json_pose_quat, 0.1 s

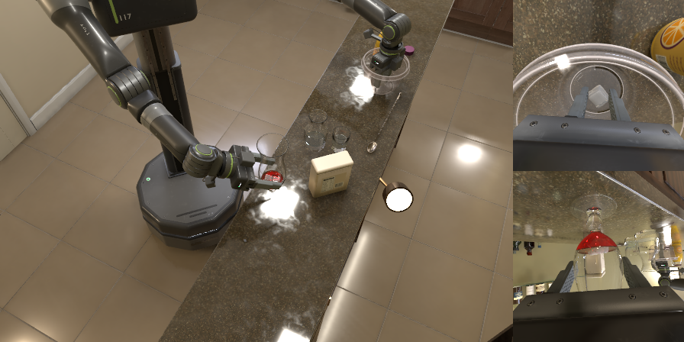R 660 202 1094, 12 87 -47, -99 14 0, 73. L 364 690 1016, 0 -1 -100, -37 93 -1, 33. Camera 1311 -35 2038, -57 17 -80, 31 95 -2
{"right": {"position": [0.660, 0.202, 1.094], "rotation": [0.388, -0.562, 0.647, 0.339], "gripper": 0.073}, "left": {"position": [0.364, 0.690, 1.016], "rotation": [0.001, 0.188, -0.982, 0.004], "gripper": 0.033}}

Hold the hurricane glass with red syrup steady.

{"right": {"position": [0.661, 0.202, 1.093], "rotation": [0.388, -0.562, 0.648, 0.338], "gripper": 0.071}, "left": {"position": [0.364, 0.691, 1.015], "rotation": [0.001, 0.188, -0.982, 0.005], "gripper": 0.030}}
